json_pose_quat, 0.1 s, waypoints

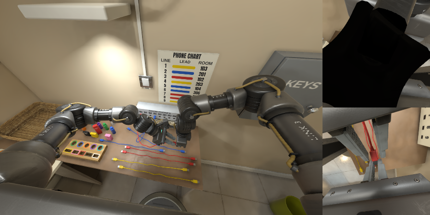R 423 -58 986, 0 0 -100, 100 -5 0, 10. L 427 -20 1001, -4 -77 -64, -100 5 0, 25. Base. Camera 131 10 1571, 69 9 -72, 12 -99 0
{"right": {"position": [0.423, -0.058, 0.986], "rotation": [0.002, -0.724, -0.690, -0.001], "gripper": 0.010}, "left": {"position": [0.427, -0.020, 1.001], "rotation": [0.308, 0.625, -0.655, 0.292], "gripper": 0.025}, "base": [0.000, 0.000, 0.000]}

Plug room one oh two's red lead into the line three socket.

{"right": {"gripper": 0.000}, "left": {"position": [0.427, -0.025, 0.987], "rotation": [0.302, 0.621, -0.661, 0.293]}}
